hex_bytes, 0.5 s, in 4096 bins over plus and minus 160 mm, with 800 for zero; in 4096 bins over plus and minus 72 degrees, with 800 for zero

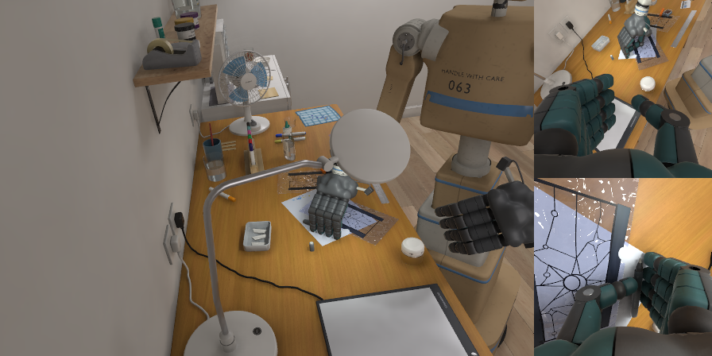R 121 878 1032, -23 91 -35, -51 -42 -75, 9, tips 0 11 164, 43 46 184, 14 46 184, -14 46 184, -43 46 184. L 374 637 709, -60 62 51, 77 26 58, 30, tips 0 30 180, 43 -27 183, 14 -27 183, -14 -27 183, -43 -27 183. Camera 882, -6 54 84, 99 11 0

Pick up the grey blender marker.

8007FF800800800800FFF8008218068007BA8028007BA8028007BA8028007BA802800800801800800800CD2800800800800800800800800800800800800800800800
